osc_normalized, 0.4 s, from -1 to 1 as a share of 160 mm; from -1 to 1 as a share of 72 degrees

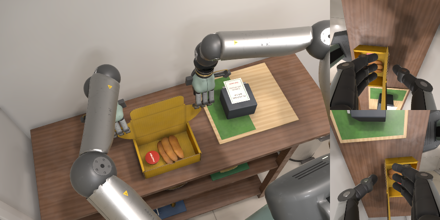R 582 -114 229, 3 8 -100, -97 26 0, 30, tips 0 -25 145, 23 23 146, 0 23 146, -23 23 147. L 649 176 224, -3 -9 -100, 97 -24 -1, 31, tips 0 25 145, 23 -23 146, 0 -23 146, -23 -23 146. Base. Camera 70 283 1226, 46 -23 -86, -54 -84 -6

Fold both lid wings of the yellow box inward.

[0.010, -0.001, -0.004, 0.000, 0.000, 0.000, 0.52, 0.000, 0.000, 0.000, 0.000, 0.000, 0.000, 0.000, 0.000, 0.000, 0.000, 0.000, 0.000, 0.004, 0.005, -0.005, 0.000, 0.000, 0.000, 0.52, 0.000, 0.000, 0.000, 0.000, 0.000, 0.000, 0.000, 0.000, 0.000, 0.000, 0.000, 0.000, 0.000, 0.000, 0.000]
